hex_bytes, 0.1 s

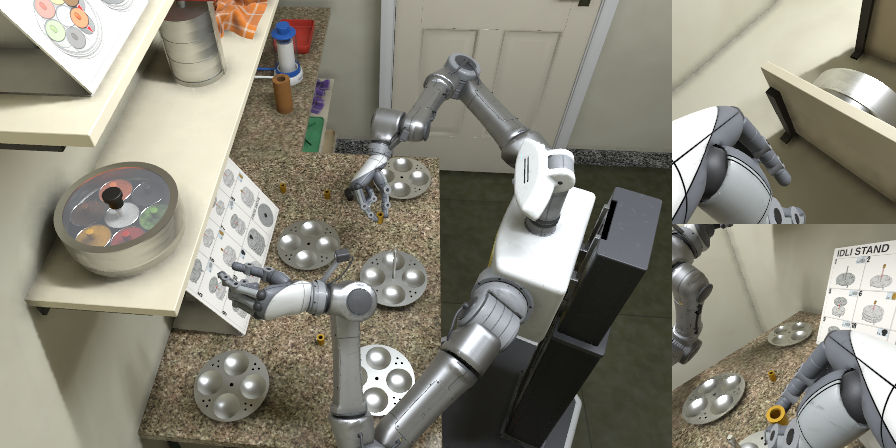R 63 1084 929, 32 66 -68, -91 0 -42, 4, tips 16 36 134, 17 64 135, 7 49 68, -11 47 60. L -223 854 603, -86 -6 50, 44 41 80, 12, tips 15 -30 134, 16 -71 136, 7 -47 80, -11 -44 71. Base. Camera 2141, -3 77 64, 100 4 0

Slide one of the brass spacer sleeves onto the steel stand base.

87F7F98B18567FB7BCFFF800800800800800800800800800800800800800800800800800800E0C800800800800800800800800800800800800800800800
